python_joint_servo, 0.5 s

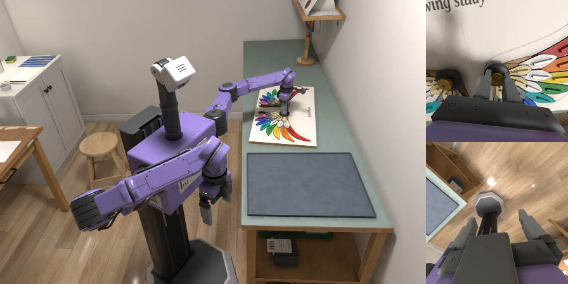R joints 152 51 64 112 -3 -125 100, 377 -196 1151, 0 0 -100, 0 -100 0, 94. L joints 95 118 90 68 48 114 -83, 160 789 903, 0 0 -100, 7 -100 0, 26. Torso joints 689. Base. Camera 785 -734 1893, -49 64 -59, 82 56 -6
right.servo_j([2.656, 0.888, 1.125, 1.947, -0.050, -2.186, 1.743])
right.gripper.move(0.094)
left.servo_j([1.666, 2.051, 1.567, 1.193, 0.846, 1.992, -1.442])
left.gripper.move(0.026)
torso.move(0.689)
base.move(0.000, 0.000, 0.000)

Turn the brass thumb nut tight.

left.servo_j([1.664, 2.053, 1.567, 1.196, 0.849, 1.990, -1.457])
left.gripper.move(0.049)
